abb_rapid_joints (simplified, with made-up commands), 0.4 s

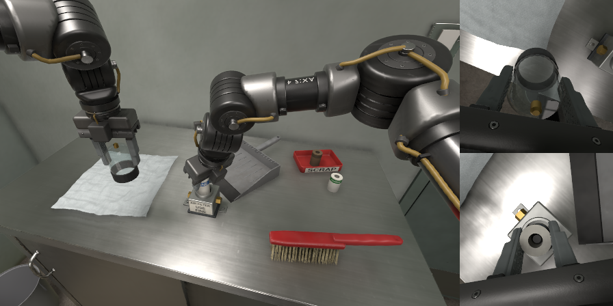R joints 109 5 -105 93 -61 -1 144, 576 27 94, 33 24 -91, 59 -80 0, 31. L joints 127 19 -122 86 -74 35 147, 570 210 188, 1 1 -100, -9 -100 -1, 58. Torso joints 699. Camera 133 -9 510, 80 -7 -59, -9 -100 0
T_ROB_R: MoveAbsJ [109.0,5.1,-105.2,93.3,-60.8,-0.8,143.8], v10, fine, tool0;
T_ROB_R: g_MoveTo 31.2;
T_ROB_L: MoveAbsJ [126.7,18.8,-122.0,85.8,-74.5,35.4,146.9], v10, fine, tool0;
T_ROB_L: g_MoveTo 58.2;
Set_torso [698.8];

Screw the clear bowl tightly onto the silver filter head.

T_ROB_R: MoveAbsJ [109.0,5.1,-105.1,93.3,-61.4,-0.2,143.7], v10, fine, tool0;
T_ROB_R: g_MoveTo 23.4;
T_ROB_L: MoveAbsJ [126.8,18.7,-122.1,85.6,-74.6,35.6,146.7], v10, fine, tool0;
T_ROB_L: g_MoveTo 50.5;
